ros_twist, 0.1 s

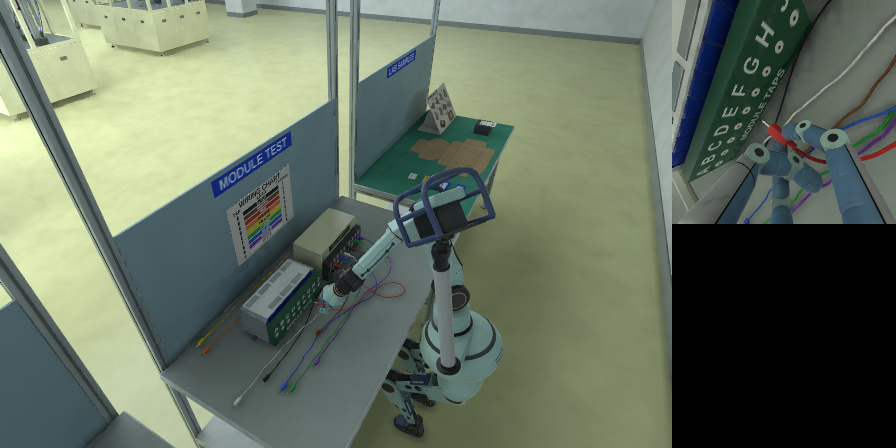R 409 246 93, 54 2 -84, -84 -2 -54, 17, tips 0 28 102, 11 0 143, -12 1 143. Base. Camera -198 1156 1350, 40 -68 -61, -87 -50 -1

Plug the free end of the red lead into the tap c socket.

twist: {linear: {x: 0.042, y: 0.231, z: -0.013}, angular: {x: -0.03, y: 0.04, z: -0.12}}
gripper: {position: 0.003}
thumb: {thumb_x: 0.000, thumb_y: 0.000, thumb_z: 0.000}
index: {index_x: 0.000, index_y: 0.000, index_z: 0.000}
middle: {middle_x: 0.000, middle_y: 0.000, middle_z: 0.000}
cmd_vel: {linear: {x: 0.000, y: 0.000}, angular: {z: 0.00}}
